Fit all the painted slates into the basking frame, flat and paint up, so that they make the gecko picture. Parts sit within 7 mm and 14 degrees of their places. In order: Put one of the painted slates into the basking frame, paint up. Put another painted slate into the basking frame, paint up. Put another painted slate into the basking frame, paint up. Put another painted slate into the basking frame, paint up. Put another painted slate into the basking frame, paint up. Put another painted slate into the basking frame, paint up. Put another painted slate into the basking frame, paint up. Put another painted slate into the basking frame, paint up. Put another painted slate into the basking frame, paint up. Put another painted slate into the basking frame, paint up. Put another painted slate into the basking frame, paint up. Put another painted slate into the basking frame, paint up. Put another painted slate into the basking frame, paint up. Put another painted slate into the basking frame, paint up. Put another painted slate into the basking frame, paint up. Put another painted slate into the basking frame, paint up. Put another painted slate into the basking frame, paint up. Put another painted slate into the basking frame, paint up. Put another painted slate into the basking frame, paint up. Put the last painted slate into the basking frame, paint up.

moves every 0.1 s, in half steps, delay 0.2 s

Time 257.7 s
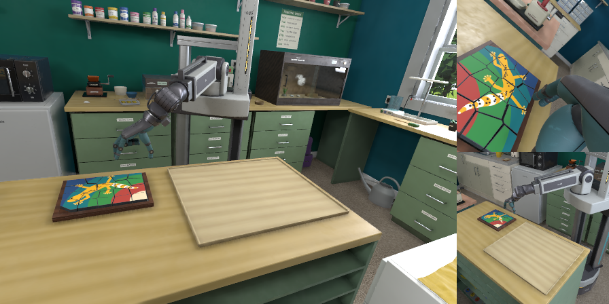C522 R424594455497600499407497464093t515490622i524604619m507605623r491531578l481533570e456542493

R499482498
R499492498
hold
hold
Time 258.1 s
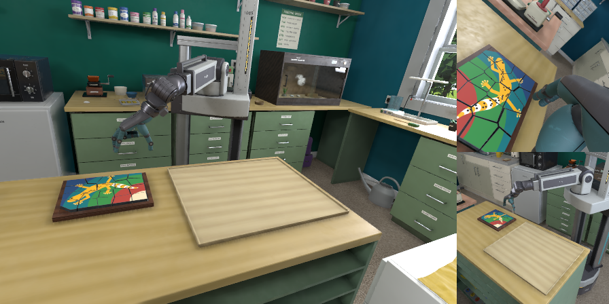C522 R424588455500600500407500464093t515490622i524604619m507605623r491531578l481533570e455536493

hold
hold
hold
hold
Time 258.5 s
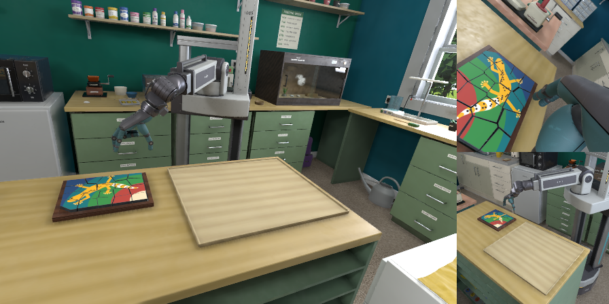C522 R424587455500600500407500464093t515490622i524604619m507605623r491531578l481533570e455536493

hold
hold
hold
hold
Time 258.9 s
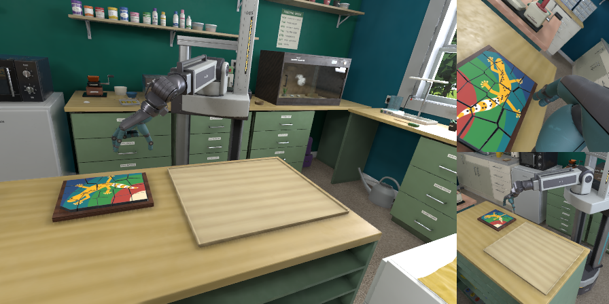C522 R424588455500600500407500464093t515490622i524604619m507605623r491531578l481533570e455536493

done
